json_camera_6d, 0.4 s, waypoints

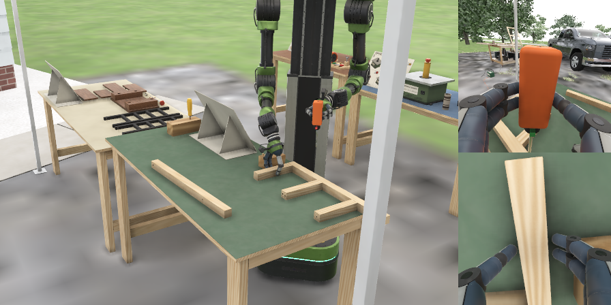R 211 83 2397, -3 93 37, -51 -33 79, 49, tips 0 -34 146, 12 33 147, -12 33 147. L 400 -169 2264, -30 45 -84, -95 -9 30, 35, tips 0 27 145, 12 -25 146, -12 -25 145. Base. Camera 1815, 0 -92 -38
{"right": {"position": [0.211, 0.083, 2.397], "rotation": [-0.861, 0.168, -0.480, -0.508, -0.333, 0.794], "gripper": 0.049, "thumb": [0.000, -0.034, 0.146], "index": [0.012, 0.033, 0.147], "middle": [-0.012, 0.033, 0.147]}, "left": {"position": [0.400, -0.169, 2.264], "rotation": [-0.060, -0.888, -0.456, -0.951, -0.088, 0.297], "gripper": 0.035, "thumb": [0.000, 0.027, 0.145], "index": [0.012, -0.025, 0.146], "middle": [-0.012, -0.025, 0.145]}, "base": [0.000, 0.000, 0.000]}

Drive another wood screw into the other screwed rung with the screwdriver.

{"right": {"position": [0.198, 0.001, 2.348], "rotation": [-0.887, 0.189, -0.422, -0.462, -0.395, 0.794], "gripper": 0.049, "thumb": [0.000, -0.034, 0.146], "index": [0.012, 0.033, 0.147], "middle": [-0.012, 0.033, 0.147]}, "left": {"position": [0.285, -0.185, 2.367], "rotation": [-0.107, -0.895, -0.433, -0.725, -0.228, 0.650], "gripper": 0.020, "thumb": [0.000, -0.007, 0.131], "index": [0.012, 0.005, 0.133], "middle": [-0.012, 0.006, 0.131]}, "base": [0.000, 0.000, 0.000]}
